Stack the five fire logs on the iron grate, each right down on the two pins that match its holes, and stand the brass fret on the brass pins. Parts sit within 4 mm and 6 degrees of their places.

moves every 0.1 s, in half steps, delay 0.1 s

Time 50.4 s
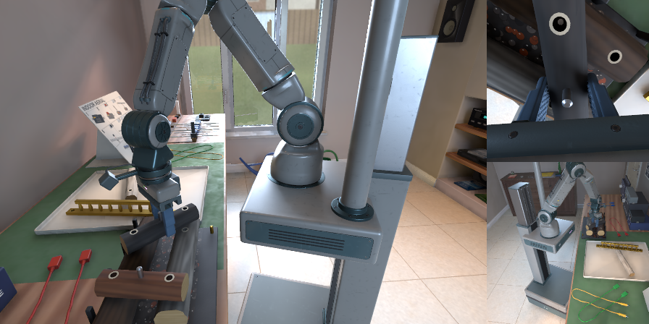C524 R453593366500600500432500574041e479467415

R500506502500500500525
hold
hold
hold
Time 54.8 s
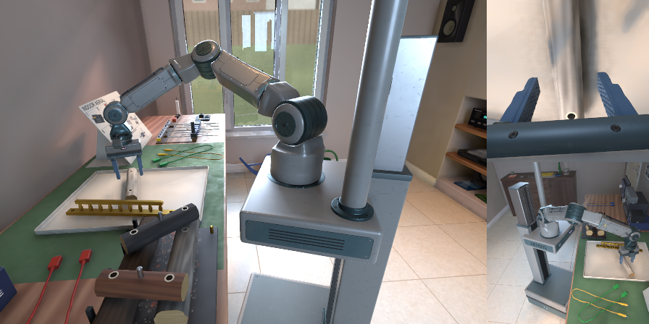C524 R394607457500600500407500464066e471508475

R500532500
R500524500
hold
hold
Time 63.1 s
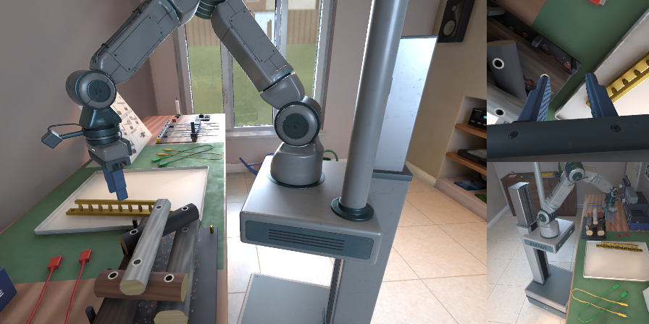C524 R425576376500600500431500573040e478468426

R465524529500538500500
R467524529500538500500
R467526529500540500500
R467526529500540500500e480518504
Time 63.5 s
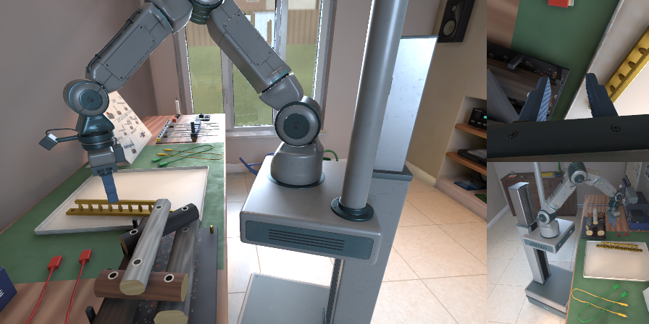C524 R418581382500600500453500588040e475471426

R467528527500540500500e478520504
R467530529500540500500e480520502
R469530527500540502500e480520500
R467534529500538500500
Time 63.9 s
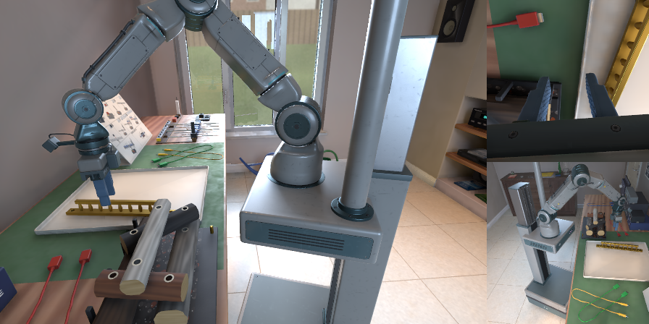C524 R412587387501600500480500598040e470475426

R465536531500534500500
R467538529500524500500
R472532523500514502500
R484520517
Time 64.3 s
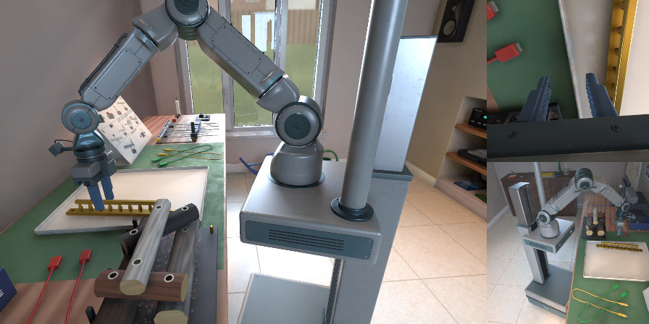C524 R405594393500600500503500600040e465480427

R493508507500502500500
hold
hold
hold
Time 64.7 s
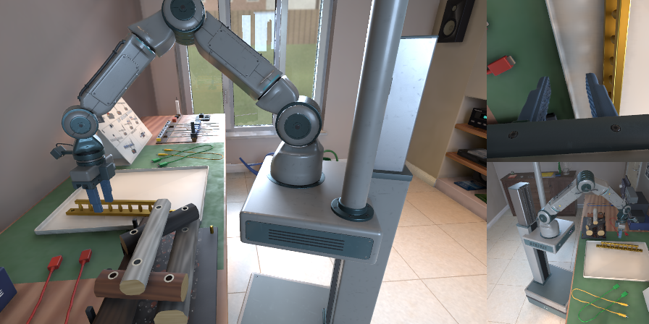C524 R403596395500600500506500600040e463483428

R502500516
R503500534
R502500557
R502504566
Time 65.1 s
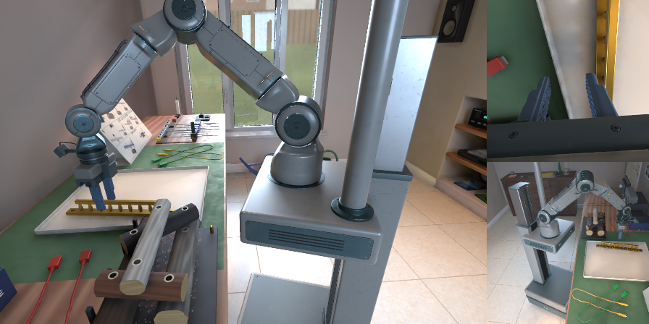C524 R403596399500600500505500600040e464482429

R504516565
R503528553
R503536530
R499538512
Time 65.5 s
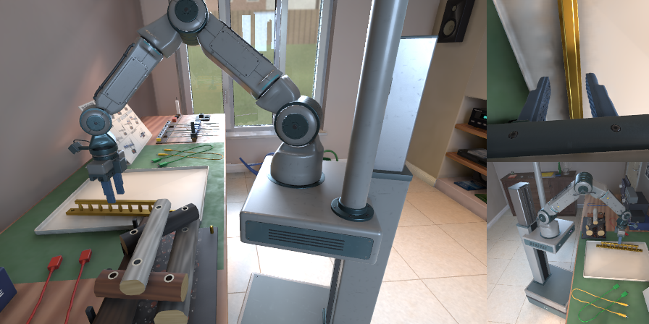C524 R404600411500600499506501600040e465483435

R500536502
R500532500
R500518500
hold
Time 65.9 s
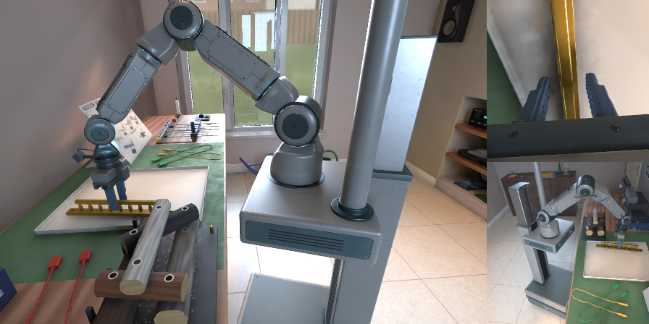C524 R404607412500600500505500600040e462486436

R500500500
R500500500500500500460
hold
hold
hold
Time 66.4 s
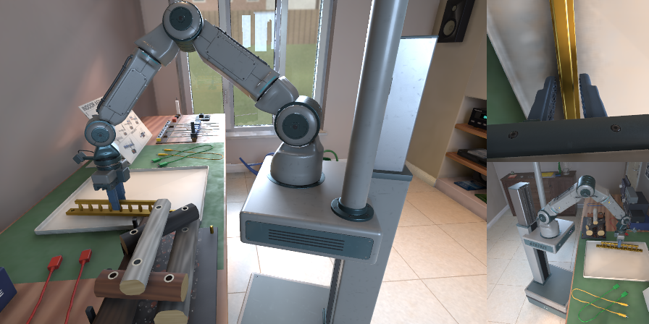C524 R404607412500600500505500600011e462487436

hold
hold
R500478500
R500454500e522476506
R500420500e536460506
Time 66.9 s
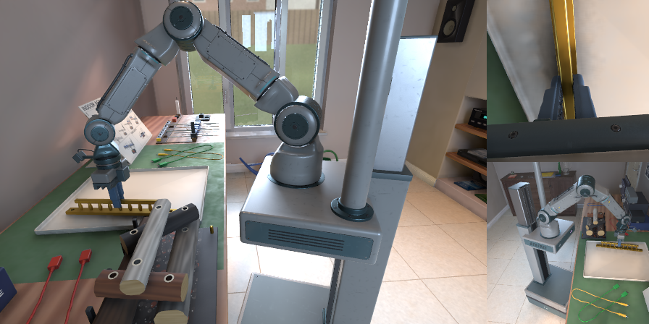C524 R404605412500600500505500600011e462486436

R502398500e546450503
R511384493502502500500e555442495
R522384484502506500500
R539396470500516500500
